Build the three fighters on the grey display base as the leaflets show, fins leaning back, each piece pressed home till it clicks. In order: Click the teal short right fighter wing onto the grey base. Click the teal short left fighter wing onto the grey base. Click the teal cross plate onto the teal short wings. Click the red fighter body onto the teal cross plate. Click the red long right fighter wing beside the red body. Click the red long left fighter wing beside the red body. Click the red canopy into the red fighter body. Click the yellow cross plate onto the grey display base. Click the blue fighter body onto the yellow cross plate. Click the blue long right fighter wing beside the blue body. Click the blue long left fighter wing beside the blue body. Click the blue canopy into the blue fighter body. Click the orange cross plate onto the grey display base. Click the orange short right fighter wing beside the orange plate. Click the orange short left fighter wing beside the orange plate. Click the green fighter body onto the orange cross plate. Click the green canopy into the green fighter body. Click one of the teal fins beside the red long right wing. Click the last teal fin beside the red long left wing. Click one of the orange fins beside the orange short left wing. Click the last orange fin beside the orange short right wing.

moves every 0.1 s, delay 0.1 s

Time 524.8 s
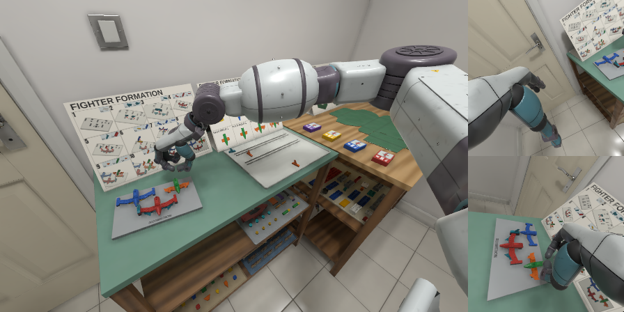C535 R458597364497600499402497521000t524545633i527572635m509554593e598526354 L380554258500600501556501417119t522514652i530370654m506370654e361540132 E466536

R538500542502529500500e529505488
R537500543502528500500e524504489
R537499543502528500500e521503490
R537500543502527500500e516505492
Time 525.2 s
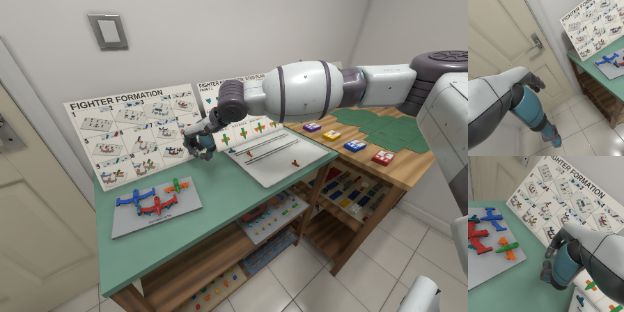C535 R474596382495600501418495558000t524544633i527572636m509554593e611527349 L380554258500600501556501417119t522514652i530370654m506370654e361540133 E466536

R537500543502526499500e515505493
R537501543502524499500e512504494
R536504541502521499500e509503495
R534507539501518499500e508504496
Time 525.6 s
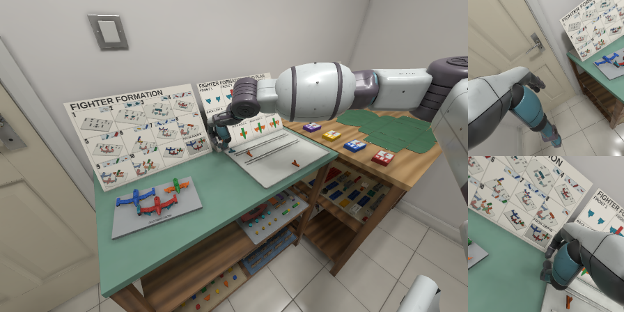C535 R490596400496600504445494583000t524544633i527572636m509554593e618530346 L380554258500600501556501417119t522514652i530370654m506370654e361540133 E466536

R528514532501514499500e505506498
R520519524501510499500e501505500
R511521514501505499500
R504517505
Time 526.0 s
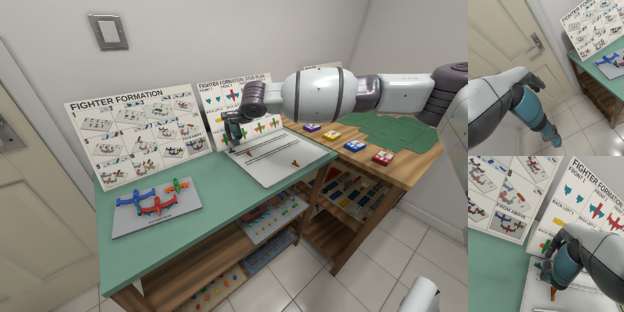C535 R502602413497600505464494593000t524544633i527572636m509554593e620532345 L380554258500600500556501417119t522514652i530370654m506370654e361540133 E466536

R501510501
hold
hold
hold
